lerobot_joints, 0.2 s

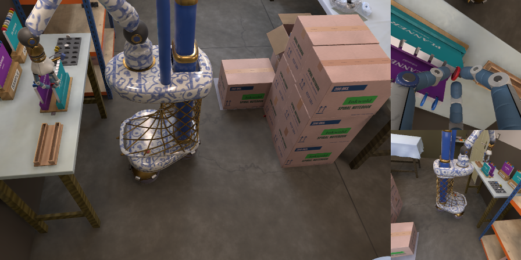R joints -4 24 21 112 -11 47 -59, 448 151 922, -1 -1 -100, 0 100 -1, 18, tips 0 -18 145, 14 8 146, -15 9 147. Torso joints 513. Base. Camera -14 1177 1915, -12 -58 -80, -99 13 6
{"j1.pos": -4.0, "j2.pos": 23.5, "j3.pos": 20.8, "j4.pos": 111.7, "j5.pos": -11.2, "j6.pos": 47.4, "j7.pos": -59.0, "grip.pos": 13, "thumb_x.pos": 0.0, "thumb_y.pos": -18.1, "thumb_z.pos": 145.1, "index_x.pos": 13.8, "index_y.pos": 7.9, "index_z.pos": 145.6, "middle_x.pos": -14.5, "middle_y.pos": 9.1, "middle_z.pos": 146.5, "t1.pos": 513.5, "forward.pos": 0.0, "left.pos": 0.0, "turn_left.pos": 0.0}

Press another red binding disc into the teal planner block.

{"j1.pos": -3.5, "j2.pos": 22.3, "j3.pos": 21.2, "j4.pos": 111.4, "j5.pos": -10.6, "j6.pos": 48.8, "j7.pos": -59.7, "grip.pos": 18, "thumb_x.pos": 0.0, "thumb_y.pos": -22.1, "thumb_z.pos": 147.1, "index_x.pos": 19.2, "index_y.pos": 10.4, "index_z.pos": 147.5, "middle_x.pos": -15.5, "middle_y.pos": 9.1, "middle_z.pos": 146.5, "t1.pos": 513.3, "forward.pos": 0.1, "left.pos": 0.0, "turn_left.pos": 0.0}
